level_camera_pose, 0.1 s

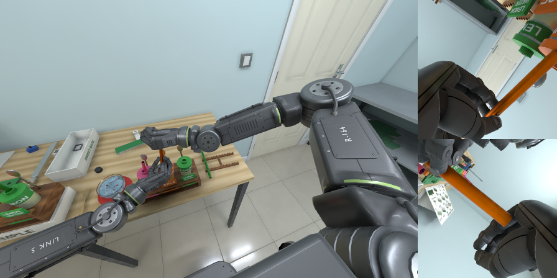R -195 291 342, -76 1 65, -65 0 -76, 0, tips 14 35 102, 20 45 106, 5 43 104, -8 34 52, -18 34 47. L -163 386 304, -5 -18 98, -98 -18 -8, 5, tips 12 -29 104, 20 -47 105, 4 -47 105, -8 -36 47, -18 -35 43. Base. Head -20 43. Camera 598, 0 68 73, 100 0 0
R451573335424501565435500424000t500500500i500500500m500500500r500500500l500500500 L459596326495482598402482492005t500500500i500500500m500500500r500500500l500500500 B500500500 E500500

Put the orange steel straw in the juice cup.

R455568339427512567432496427021t499486500i500510500m500512501r500500503 L459596326495483598402482492000t501480492i498510496m500511494r500501500 E501500
